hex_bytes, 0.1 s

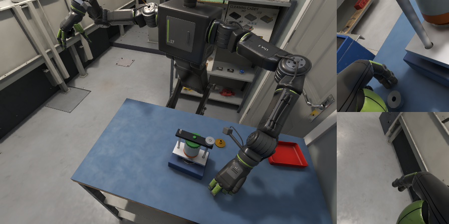R -436 368 774, 1 100 1, -84 1 -54, 96, tips 15 -12 123, 24 105 124, 6 106 125, -10 40 66, -21 39 60. L 205 621 209, 0 100 0, 77 0 64, 55, tips 15 -12 124, 24 -82 126, 6 -82 125, -10 -41 62, -21 -40 56. Base. Camera 639, 2 74 67, 100 -2 0

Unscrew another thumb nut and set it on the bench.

8008008008008008000008008008008008008008008008008008008008008008008008008008008008006B78008008008008008008008008008017FF8117FA800814800800800
